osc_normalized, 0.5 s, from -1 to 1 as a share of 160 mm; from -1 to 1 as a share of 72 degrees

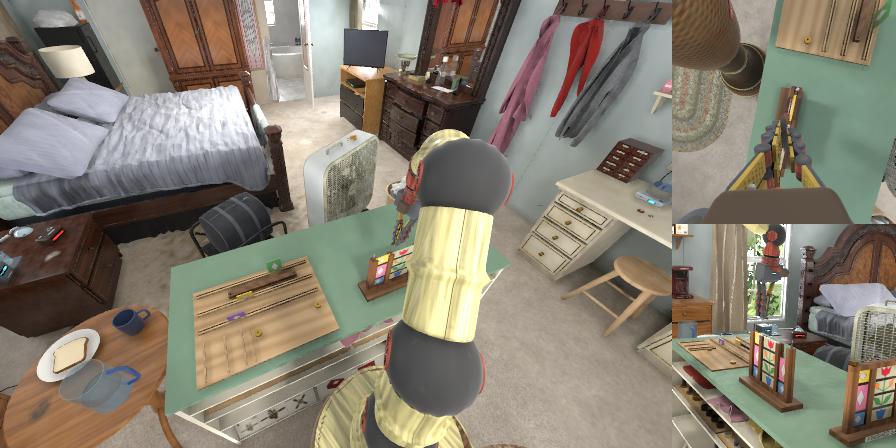R 379 -417 305, 0 14 -99, 100 -2 0, 8. Base. Camera 40 135 954, 56 -45 -69, -63 -78 0

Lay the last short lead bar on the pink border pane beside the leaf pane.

[-0.128, -0.700, 0.033, 0.012, 0.001, -0.138, 1.00, 0.000, 0.000, 0.000]
